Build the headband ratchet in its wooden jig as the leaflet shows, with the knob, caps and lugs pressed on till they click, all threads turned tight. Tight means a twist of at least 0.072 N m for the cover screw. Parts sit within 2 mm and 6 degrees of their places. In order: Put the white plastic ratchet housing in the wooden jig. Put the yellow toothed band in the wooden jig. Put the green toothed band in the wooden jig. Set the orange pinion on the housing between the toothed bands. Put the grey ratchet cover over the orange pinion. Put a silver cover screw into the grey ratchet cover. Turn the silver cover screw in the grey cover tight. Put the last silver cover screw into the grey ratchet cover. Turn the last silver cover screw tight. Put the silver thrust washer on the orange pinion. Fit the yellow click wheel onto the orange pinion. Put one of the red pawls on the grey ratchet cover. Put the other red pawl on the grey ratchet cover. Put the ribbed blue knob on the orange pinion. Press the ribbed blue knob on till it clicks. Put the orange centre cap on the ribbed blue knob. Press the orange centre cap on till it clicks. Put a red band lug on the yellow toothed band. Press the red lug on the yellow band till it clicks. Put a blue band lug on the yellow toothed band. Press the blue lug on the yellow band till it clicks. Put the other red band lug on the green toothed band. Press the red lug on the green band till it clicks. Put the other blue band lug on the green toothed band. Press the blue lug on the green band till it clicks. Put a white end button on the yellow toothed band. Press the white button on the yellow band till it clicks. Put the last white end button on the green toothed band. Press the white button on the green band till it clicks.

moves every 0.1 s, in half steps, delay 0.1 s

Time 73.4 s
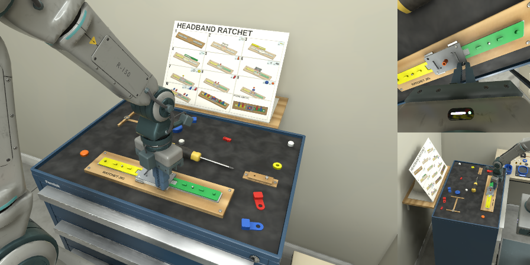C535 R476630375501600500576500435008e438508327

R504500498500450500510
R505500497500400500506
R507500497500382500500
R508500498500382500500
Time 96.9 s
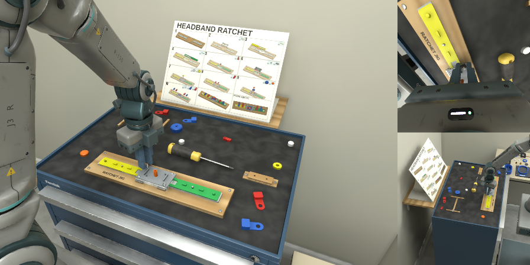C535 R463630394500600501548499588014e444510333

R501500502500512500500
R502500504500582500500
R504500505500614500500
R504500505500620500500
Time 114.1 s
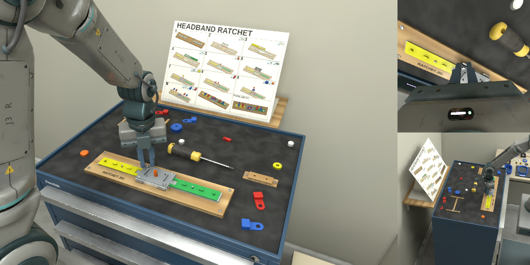C535 R463630395501600501595499532014e442511335

R496500495500384500500
R497500495500404500500
R498500496500438500486
R501500502500512500500
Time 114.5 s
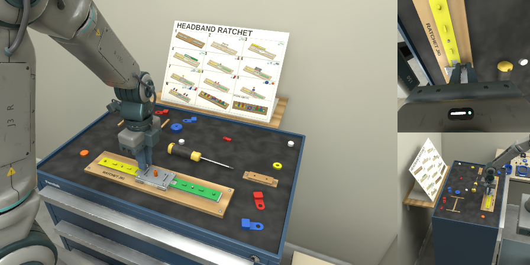C535 R462630394500600501541499591014e443511334

R503500505500582500500
R504500505500614500500
R506500504500620500500
R506500504500620500500
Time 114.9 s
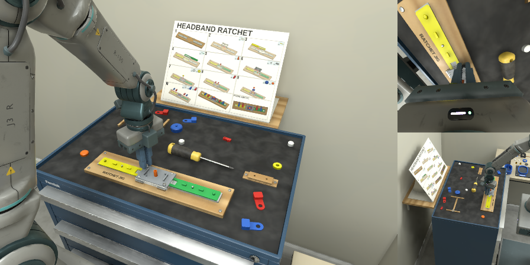C535 R463630395501600501581499558008e442511335

R507500501500620500500
R506500499501618502500
R506500499503614501500
R506500499500596500500
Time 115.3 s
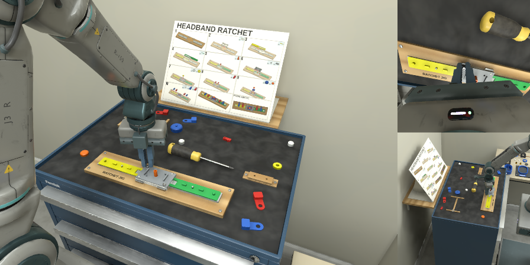C535 R464630395500600501596500473008e440511336

R504500498500570500500
R504500498500538500500
hold
hold
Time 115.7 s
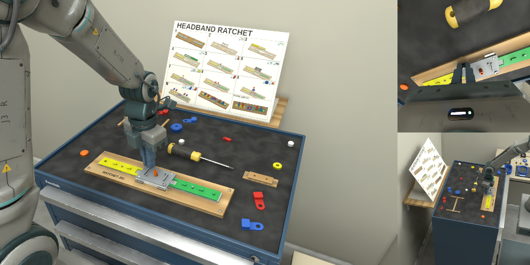C535 R465630395500600501576500435008e440511337

R498500501500450500510
R495500503500400500506
R494500501500382500500
R493500499499380498500
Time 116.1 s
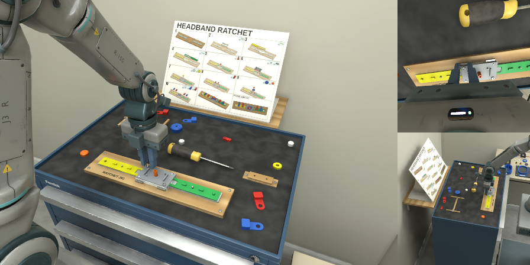C535 R464630395500600501597500477014e441511336

R493500499499380498500
R493500499500382500500
R494500496500382500500
R495500494500384500500
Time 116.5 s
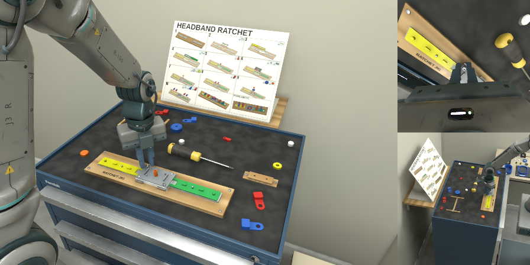C535 R463630395500600501585499552014e442511335

R496498495500404500500
R499500498500438500486
R501500502500512500500
R504500503500582500500
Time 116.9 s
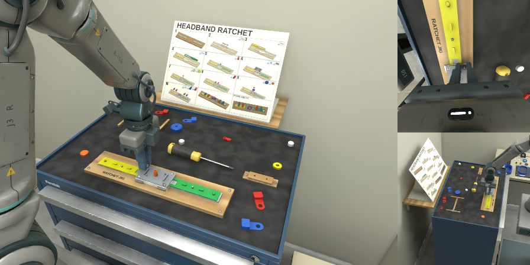C535 R462630394500600501532499595012e443511334

R504500505500614500500
R506500504500620500500
R508500503500620500500
R507500501500620500500e500500504
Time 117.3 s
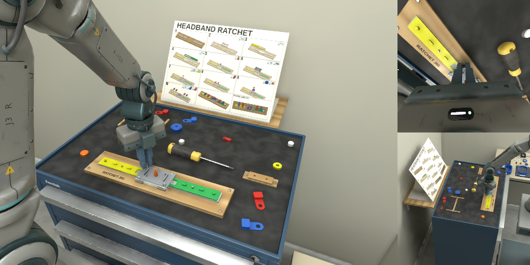C535 R463630395500600501587499549007e442511335

R508500498501620502500
R508500498501616502500
R505500497500594500500
R504500498500560500510
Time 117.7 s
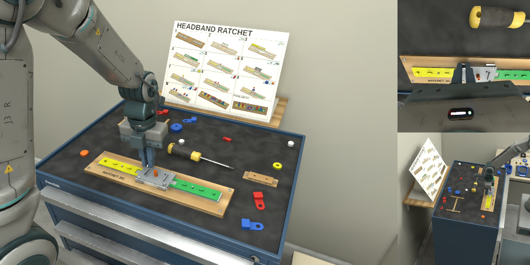C535 R465630395500600501593500463007e441511336

R500500500500488500506
R496500500500418500500
R494500501500386500500
R494500501499382498500
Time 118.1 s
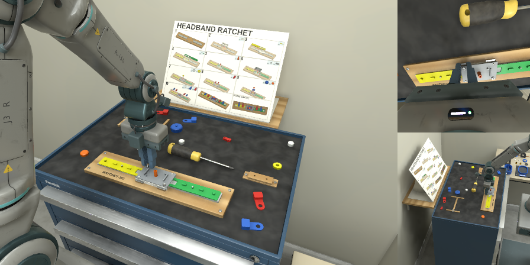C535 R465630395500600501594500466013e441511336

R493500499499382498500
R494500496500380500500
R496498495500380500500
R497500495500388500500
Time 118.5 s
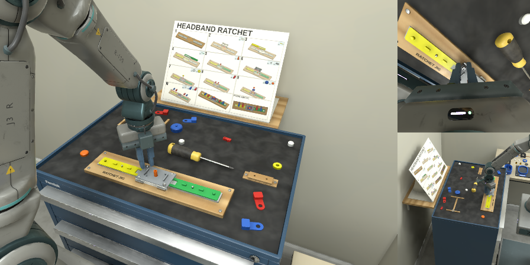C535 R463630395500600501585499552013e443511335

R498500496500418500500
R500500500500462500486
R501500502500530500500
R502500504500588500500
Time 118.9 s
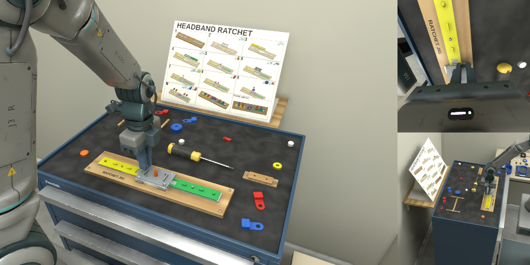C535 R463630394500600501541499591008e444510333

R504500503500614500500
R505500502500620500500
R505500502500620500500
R505500502500618500500
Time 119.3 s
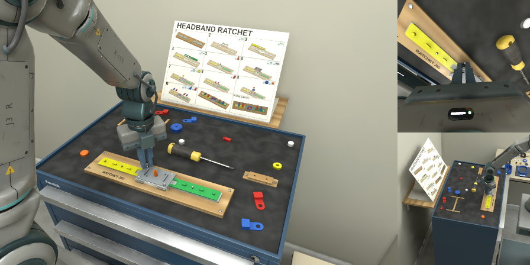C535 R463630395500600501593499538007e442511335

R506500499500612500500
R505500497501600502500
R504500498500566500500
R502500499500530500500
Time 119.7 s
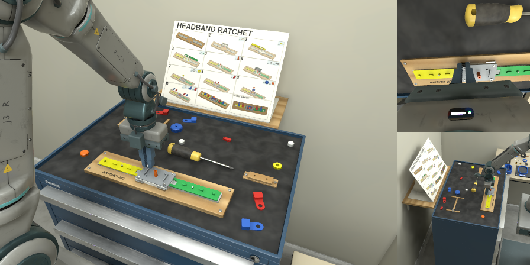C535 R465630395500600501587500452007e440511336

R502500499500510500500
hold
hold
R498500501500450500510
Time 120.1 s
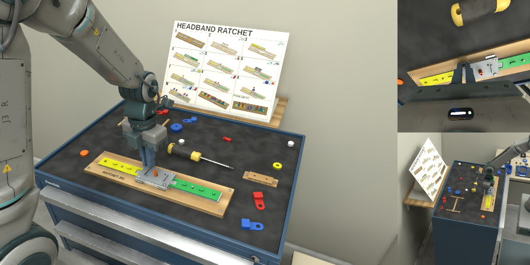C535 R465630395500600501583500445007e440511336

R496500502500400500506
R496500500500382500500
R494502501501382497500
R495500498502382499500
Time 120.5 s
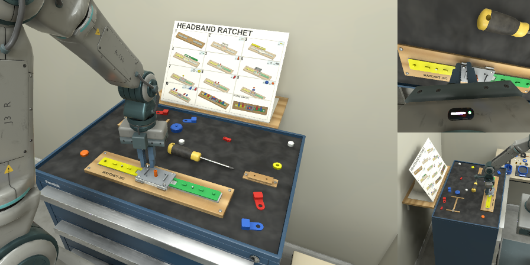C535 R464630395500600501600500500013e441511336

R496498495500380500500
R496500497499382498500
R496500497499400498487
R500500500500482500500
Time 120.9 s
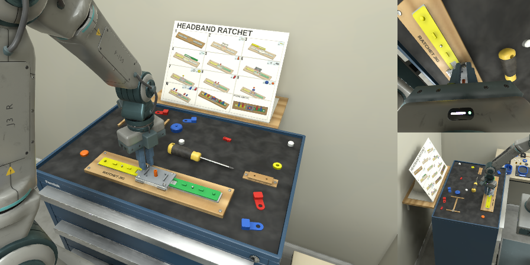C535 R463630394501600501563499578013e443510334

R504500503501570502500
R504500503500612500500
R505500502500620500500
R505500502500620500500
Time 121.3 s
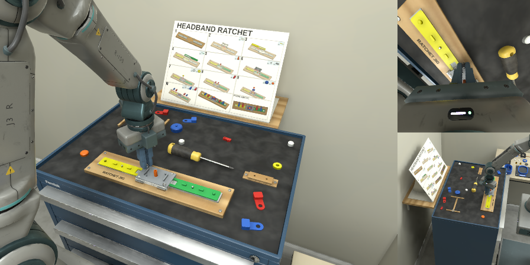C535 R463630395501600501582499557007e442510335

R506500499501618502500
R505500497501612502500
R504500498500600500500
R504500498500566500500
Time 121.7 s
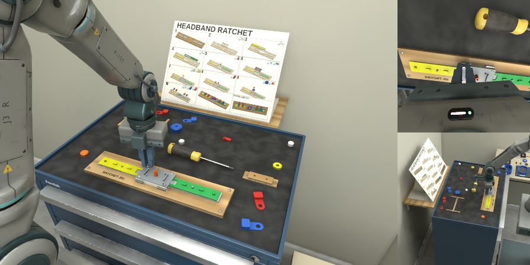C535 R464630395500600501594500465008e440511336

R502500499500532500500
R502500499500512500500
hold
hold
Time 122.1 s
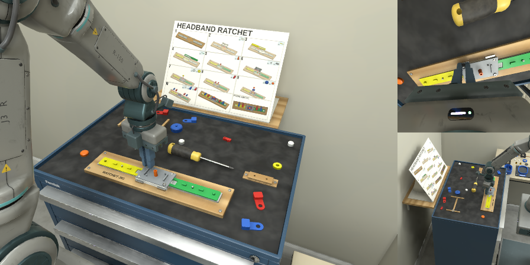C535 R465630395500600501583500445007e440511336

R498500501500450500510
R496500502500400500506
R496500500499382498500
R496500500499382498500
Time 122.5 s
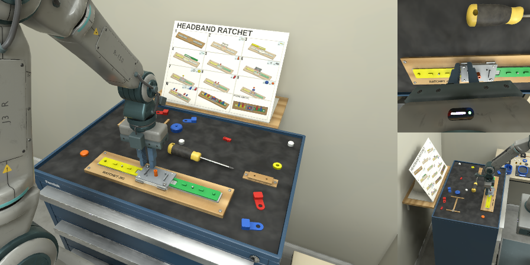C535 R464630395500600501599500489013e441511336

R493500499500380500500
R495500498500380500500
R496500497499382498500
R496500497499400498487
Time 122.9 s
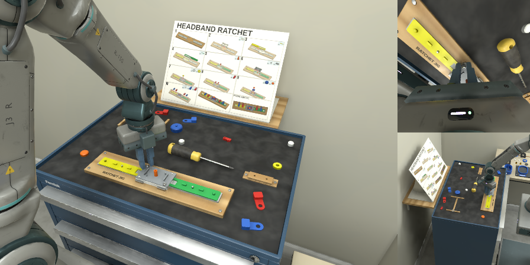C535 R463630394500600501571499571013e443510334

R499500498500482500500
R503500501501570502500
R504500503501612502500
R505500502500620500500
